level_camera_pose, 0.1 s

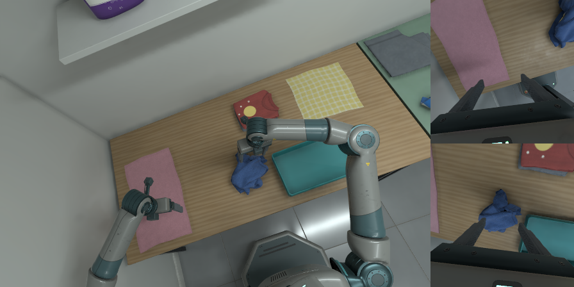R -44 1028 345, -13 99 -4, 94 13 31, 94. L -404 980 109, 0 100 -1, 99 0 13, 106. Base. Camera 1207, -19 91 37, 98 20 0
R489757336487599496594513531094 L399745277500600499599500513106 B500500500

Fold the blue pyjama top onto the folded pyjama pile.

R494761337473596491591528530083 L405748284500600500600500492098
